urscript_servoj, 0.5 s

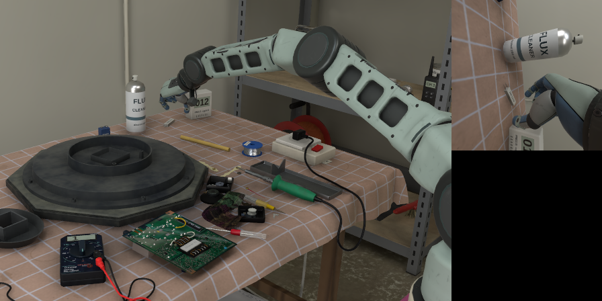R joints 27 73 32 41 -44 22 -34, 1220 -361 55, 28 -51 -81, 90 44 3, 28, tips 12 11 104, 13 67 105, 5 37 63, -8 34 56, -18 33 50. Camera 21 763 577, 62 -69 -37, -73 -68 4
servoj([0.4646, 1.2751, 0.5604, 0.7084, -0.7748, 0.3801, -0.5994])
rq_move(165)
set_thumb([0.012, 0.011, 0.104])
set_index([0.013, 0.067, 0.105])
set_middle([0.005, 0.037, 0.063])
set_ring([-0.008, 0.034, 0.056])
set_little([-0.018, 0.033, 0.050])

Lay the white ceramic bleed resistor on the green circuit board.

servoj([0.4494, 1.3144, 0.5784, 0.6421, -0.7707, 0.3986, -0.6321])
rq_move(166)
set_index([0.013, 0.068, 0.105])
set_little([-0.017, 0.033, 0.050])
